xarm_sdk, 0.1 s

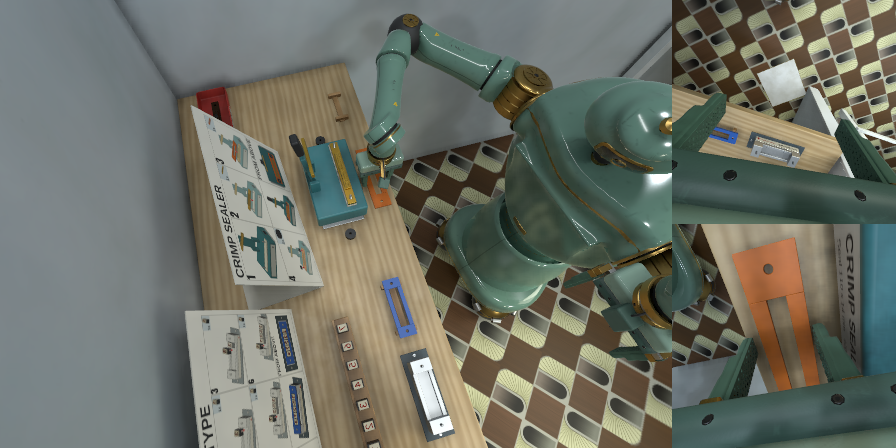R 519 -259 14, 0 0 -100, 99 -13 0, 57. L 381 239 278, 0 0 -100, 0 100 0, 110. Base. Camera 793 145 876, -13 -35 -93, -92 39 -2
right.set_servo_cartesian([519.1, -258.5, 13.7, -180.0, 0.2, 82.3])
right.set_gripper_position(437)
left.set_servo_cartesian([380.9, 238.9, 277.6, -179.9, -0.1, -179.9])
left.set_gripper_position(850)
base.move(0.0, 0.0, 0.0)

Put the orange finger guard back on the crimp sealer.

right.set_servo_cartesian([519.6, -258.6, 14.1, -180.0, 0.1, 82.3])
right.set_gripper_position(128)
left.set_servo_cartesian([381.1, 238.8, 277.5, -179.9, -0.1, -179.9])
base.move(-0.2, 0.0, 0.0)
